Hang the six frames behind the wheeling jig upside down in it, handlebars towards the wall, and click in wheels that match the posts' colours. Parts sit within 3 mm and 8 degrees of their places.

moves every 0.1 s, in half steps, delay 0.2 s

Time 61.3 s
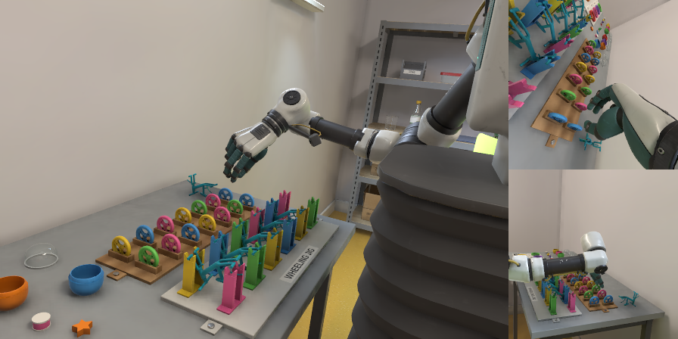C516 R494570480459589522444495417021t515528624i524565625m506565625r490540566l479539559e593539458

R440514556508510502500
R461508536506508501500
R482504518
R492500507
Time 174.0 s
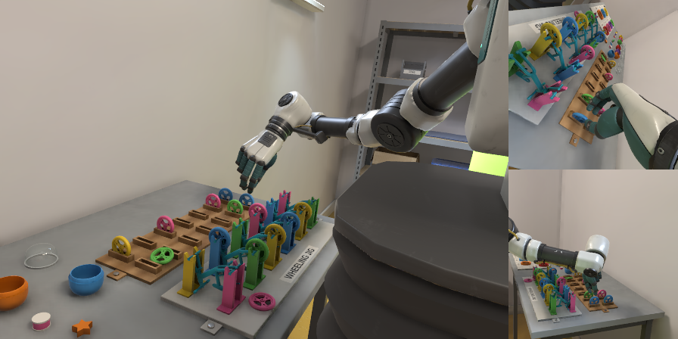C516 R506577478472595514455500411013t515532624i524561625m506561625r490540566l479540559e575522436

Rt500503500i500495500m500495500
Rt500503500i500495500m500495500
Rt500499500i500497500m500499500
Rt501507498i499497499m500497498r500500499
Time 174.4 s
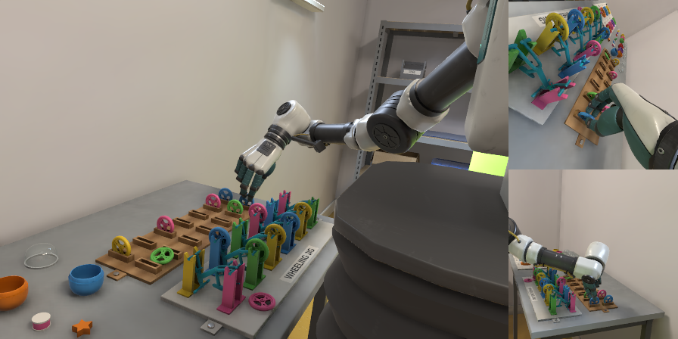C516 R505581478472595514455500411005t515535624i524555626m506555626r490540566l479540559e573523436

Rt502515495i498495497m499494496r500500497l500500498
Rt502520493i498493497m499492496l501500497
Rt502518493i498492496r500500497
Ri498491496m500492496r500500497l501501498
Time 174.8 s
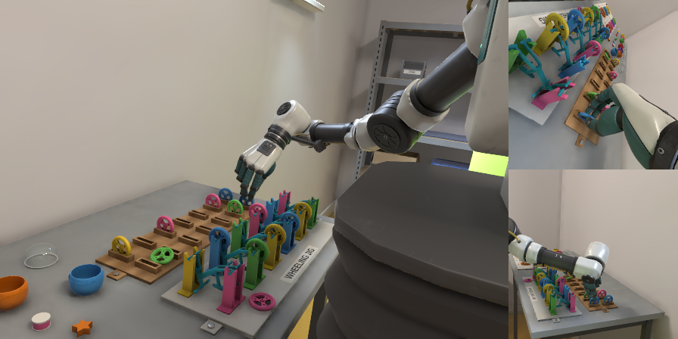C516 R506581478472595514455500411003t515536624i524554625m506554625r490540564l478540558e573523436

Rm500491496r500500497l500500498
Ri498491497r500500497l500500498
R501480496r500500497l500500498
R501450496
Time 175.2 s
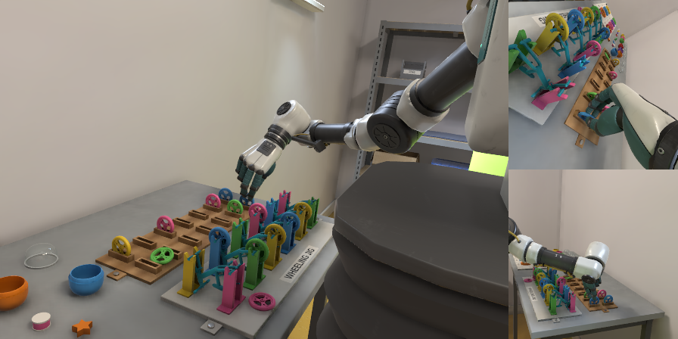C516 R505581478472595514455500411002t515537624i524554625m506554625r490540561l479540555e573523436

R503418495500500498500r500501498l500501498
R507402489
R515406471493500492500
R527428443487500483500t501516494r499501499l500501498
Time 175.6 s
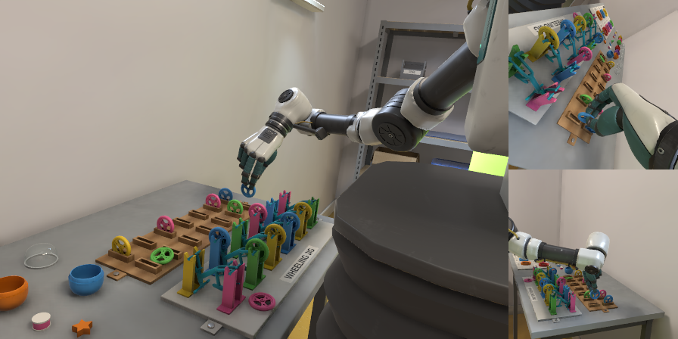C516 R506571478473595514455500411002t515537624i524555625m506554625r491540558l479541553e576522437

R538454420481500475500
R543478407479498473500
R542490413479498475500r500501499
R534496430482498480500
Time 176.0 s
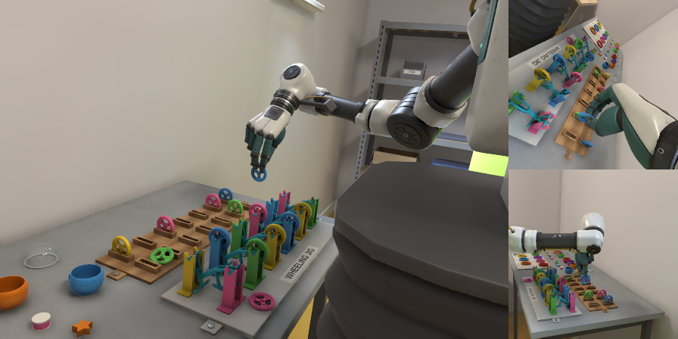C516 R511559467484599506455498411002t515537624i524555625m506554625r490541557l478542551e583520438

R523498452487500485500
R512498472
hold
R501496494
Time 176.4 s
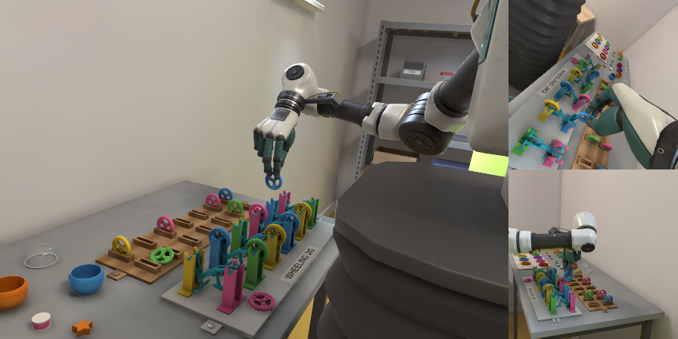C516 R518559454497600495455494411002t515537624i524554625m506554625r490542556l478542551e588522436

hold
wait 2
R500518498498498500500t502519493i498489496m499490495r500501500
R498538498496496499500t502520492i498489495m499489494
R498544498
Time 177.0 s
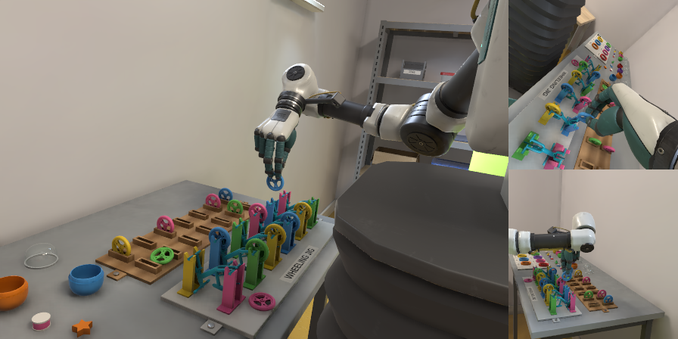C516 R518559453497600495455494411002t515537624i524554625m506554625r490542556l478542551e589523436

R498534498
R500530498i497490496
R501532496
R500528498
